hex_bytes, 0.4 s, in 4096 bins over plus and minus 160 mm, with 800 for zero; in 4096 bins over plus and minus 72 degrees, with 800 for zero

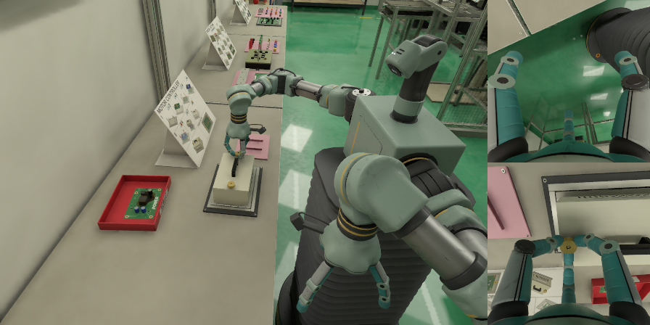R -11 717 995, 0 100 0, -63 0 -78, 20, tips 0 -18 145, 15 9 145, -16 9 146. L 176 512 316, 0 100 0, -5 0 100, 142, tips 0 82 147, 71 -41 147, -71 -41 147. Base. Camera 823, 1 61 79, 100 -1 0

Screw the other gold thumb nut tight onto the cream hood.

80380280D8038017F7D658006E588B9748B98EA69A8D18F0800800800800800800000800800800800800800800800800800800800
